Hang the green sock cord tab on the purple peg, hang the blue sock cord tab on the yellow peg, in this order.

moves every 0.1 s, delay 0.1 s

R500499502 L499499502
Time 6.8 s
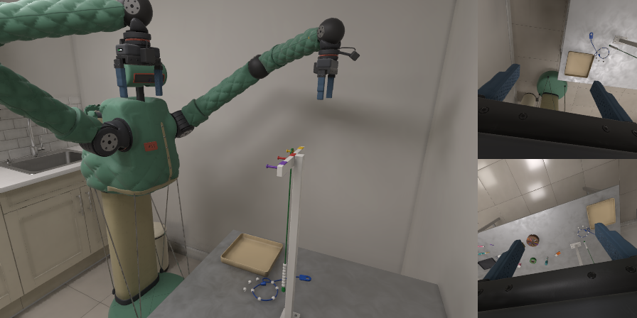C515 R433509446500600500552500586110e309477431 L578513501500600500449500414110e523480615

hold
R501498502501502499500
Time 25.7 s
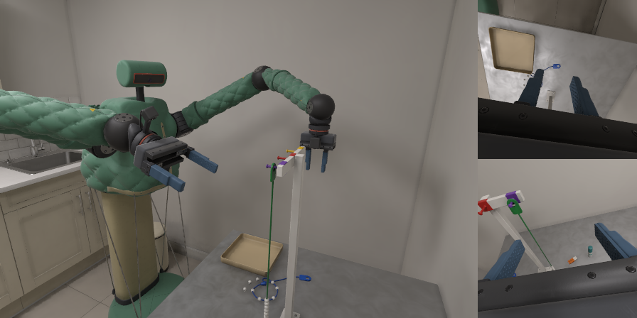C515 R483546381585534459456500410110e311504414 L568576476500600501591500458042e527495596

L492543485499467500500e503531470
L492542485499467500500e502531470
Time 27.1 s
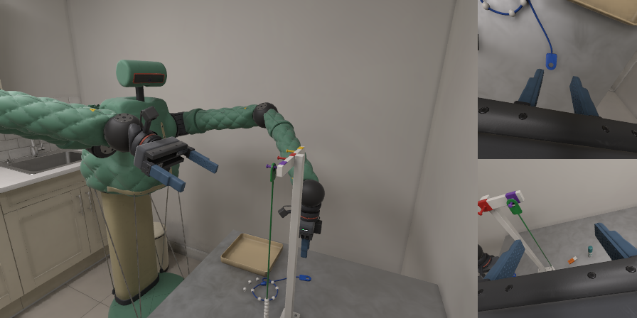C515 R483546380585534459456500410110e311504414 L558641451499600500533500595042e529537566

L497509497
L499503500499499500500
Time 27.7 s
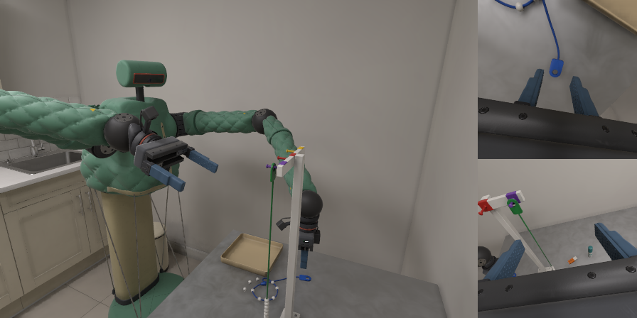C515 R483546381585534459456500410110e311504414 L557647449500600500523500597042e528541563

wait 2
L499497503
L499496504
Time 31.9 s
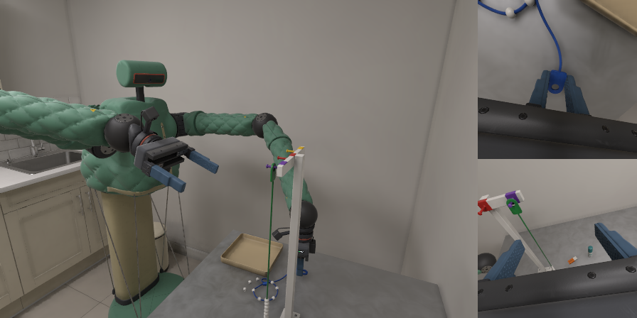C515 R483546380585534459456500410110e311504414 L553654449502600499523500597024e528543563

L465445494494507484500e489455499
L466444488491510480500e483454495
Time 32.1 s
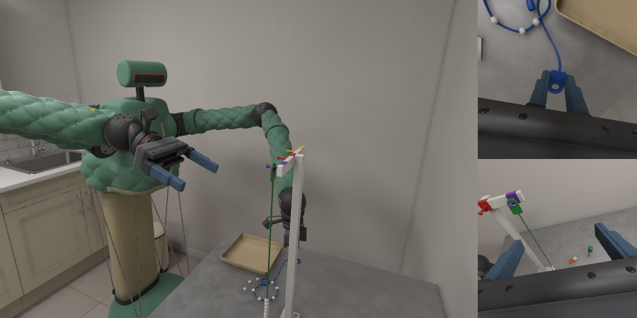C515 R483546381585534459456500410110e311504414 L546643449509600496526501597024e527531565

L469444482489514478500e476451491
L472444479488517478500e479461494
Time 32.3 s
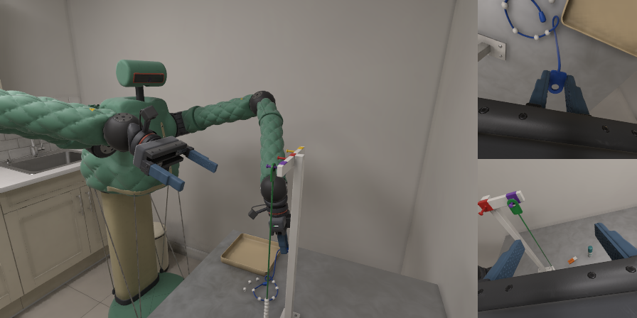C515 R483546381585534459456500410110e311504414 L538631446524597489533503594024e524518566

L475443477486520478500e486471500
L478443477484521478500e486473501
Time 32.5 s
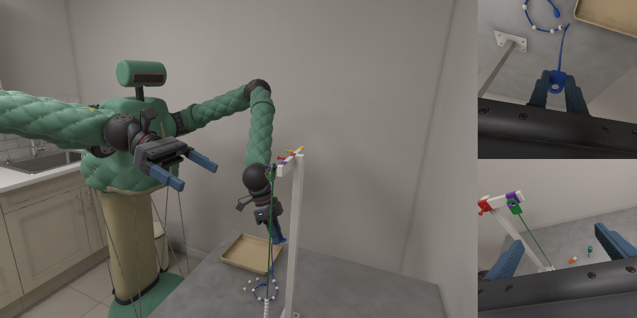C515 R483546380585534459456501410110e311504414 L532619441537590478545504589024e519507565

L481442478483519479500e486473502
L483443480482517481500e490479503
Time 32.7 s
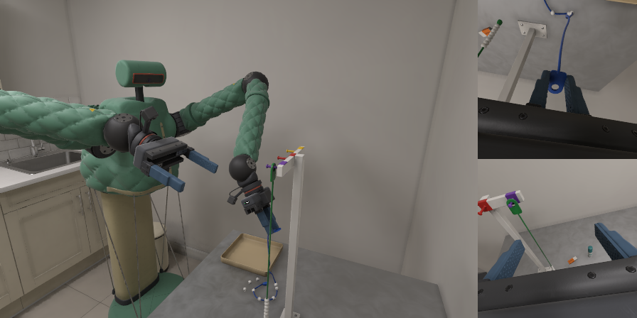C515 R483546380585534459456500410110e312504414 L528607435547580461559504580024e516499567

L486444483481514482500e496488505
L490445488480509482500e501497505
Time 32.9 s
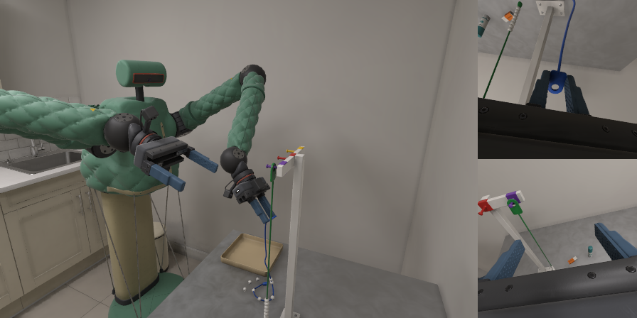C515 R483546381585534459456500410110e312504414 L524595431552566446570504572024e513493569

R500498502 L494446496481500481500
L497443502481492480500e493498492
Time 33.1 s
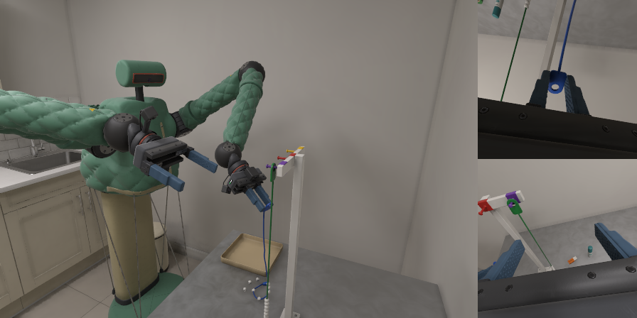C515 R483546380585534459456500410110e312504414 L522584427555551434575504566024e513490572

L500445509482484480500e481492481
R498498501 L501449515485478481500e472489473
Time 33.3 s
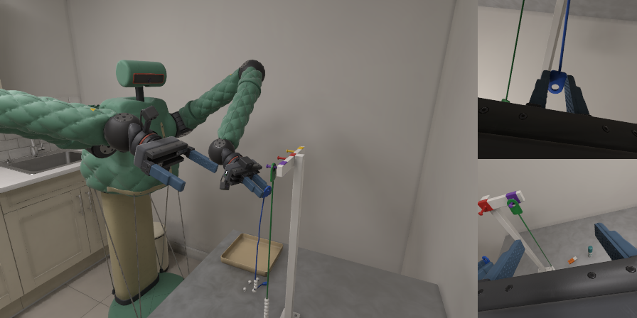C515 R483546381585534459456500410110e312504414 L521572427564533431573502569024e512488572

L502450518488476483500e469488473
L504455517492479487500e473491477
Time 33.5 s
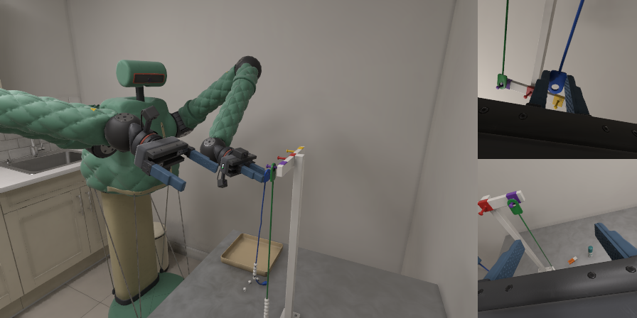C515 R483546381585534459456500410110e312504414 L521561430577515439562501578024e506484568

L508467509496485492500
L510482500499492497500
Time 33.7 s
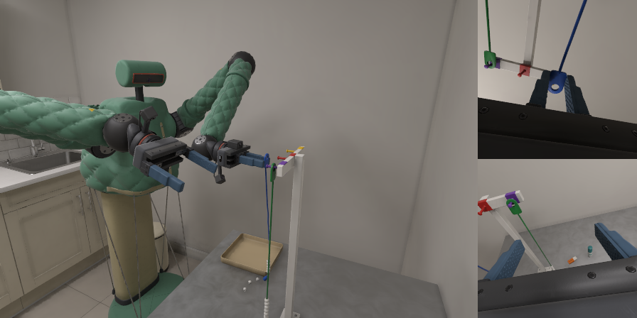C515 R482546380585534459456501410110e312504414 L521551433587503450550500587024e500480565

R502498503 L511494493499497499500
L510500489
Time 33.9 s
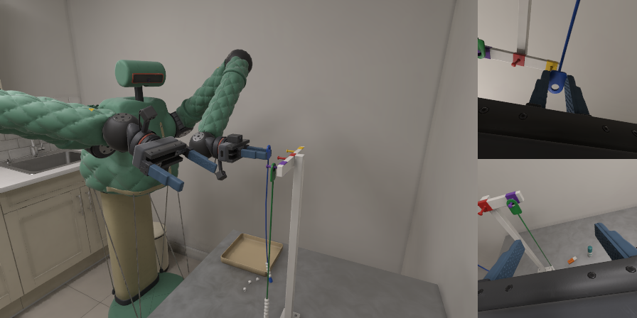C515 R482546380585534459456500410110e312504414 L523547432590501456544500590024e498480563

L508502489
L505501491
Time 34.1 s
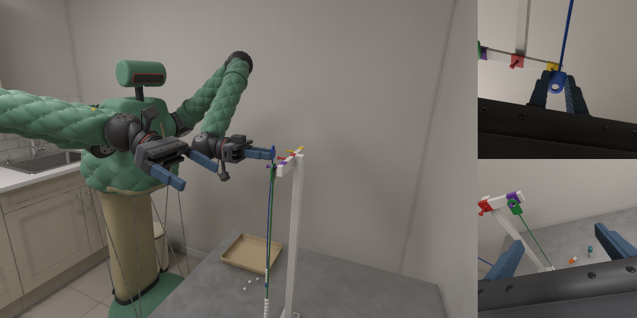C515 R483546381584534459456500410110e312503414 L526547430590500456544500590024e499482562

R497498502 L502500495
L501499499
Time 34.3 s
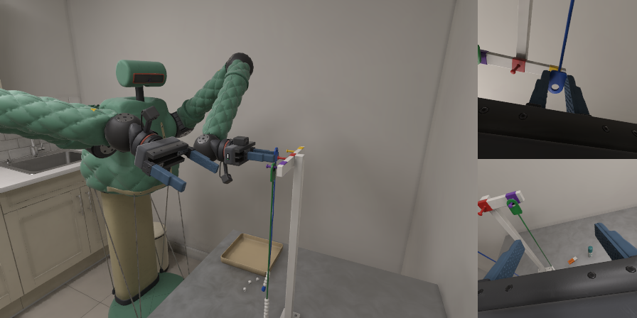C515 R483546380585534459456500410110e312504414 L527548427590500456544500590024e499483560

hold
L501498502
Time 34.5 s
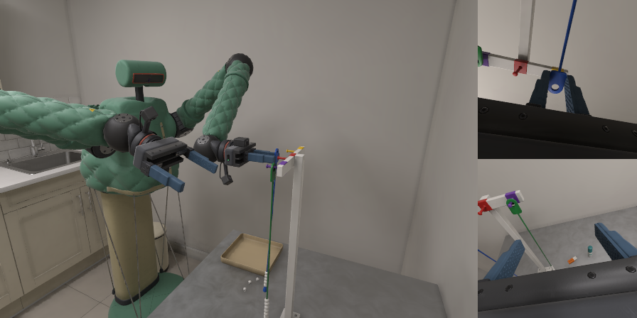C515 R483546380585534459456501410110e312504414 L527548426590500456544500590024e499484560

hold
hold
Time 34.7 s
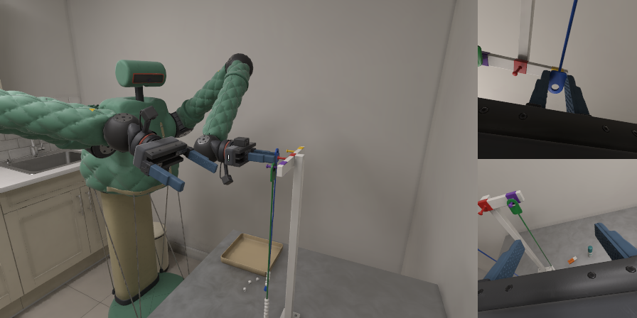C515 R483546381585534459456500410110e312504414 L527548426590500456544500590024e499484560

hold
hold
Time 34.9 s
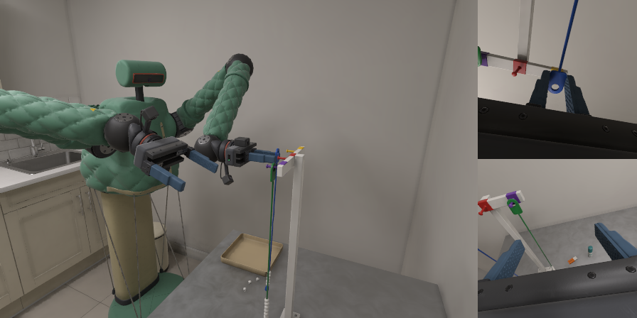C515 R483546381585534459456500410110e312504414 L528548426590500456544500590024e499484559

hold
hold
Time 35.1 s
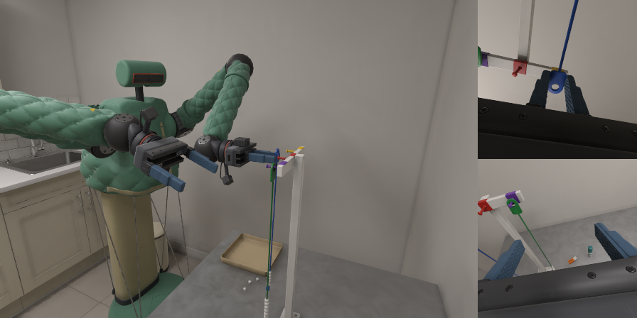C515 R483546380585534459456500410110e312504414 L528548426590500456544500590024e499484559

hold
hold
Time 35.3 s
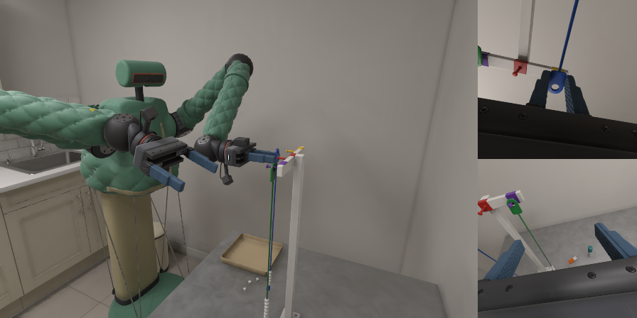C515 R483546380585534459456500410110e312504414 L528548426590500456544500590024e499484559

hold
hold
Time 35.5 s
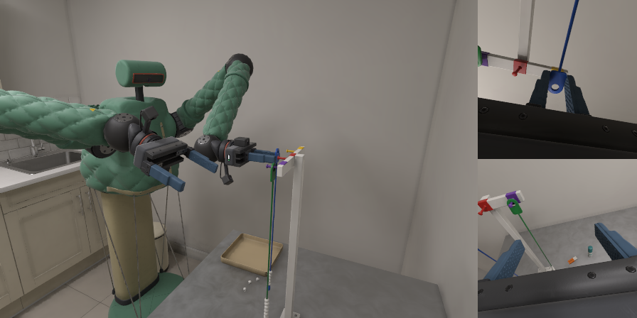C515 R483546381585534459456500410110e312504414 L528548426590500456544500590024e499484559

L501496502e497505492
L504495502
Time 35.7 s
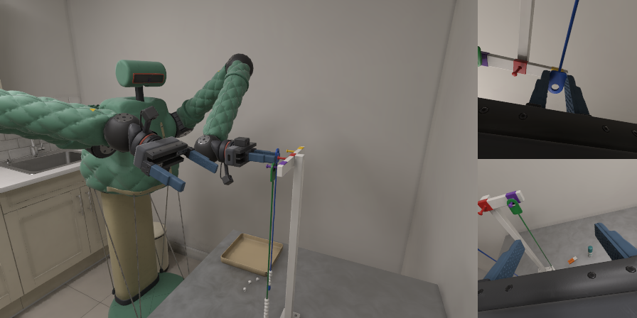C515 R483546381585534459456500410110e312504414 L528548426590500456544500590024e499484559

L507494500
L510494499
